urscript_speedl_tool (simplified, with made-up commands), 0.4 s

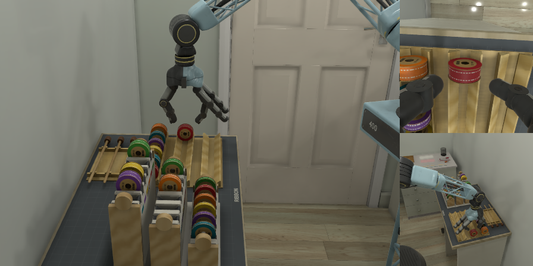R -44 640 1410, 1 100 -1, 100 -1 -3, 56, tips 0 -41 176, 30 124 157, 0 39 178, -30 122 159. Base. Camera 727, 0 44 90, 100 0 0

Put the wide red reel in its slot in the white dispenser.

speedl(in_tool([0.005, -0.004, 0.020, -0.01, 0.01, 0.00]), a=5)
rq_move(160)
set_thumb([0.000, 0.000, 0.000])
set_index([0.000, 0.000, 0.000])
set_middle([0.000, 0.000, 0.000])
set_ring([0.000, 0.000, 0.000])
set_base([0.000, 0.000, 0.000])
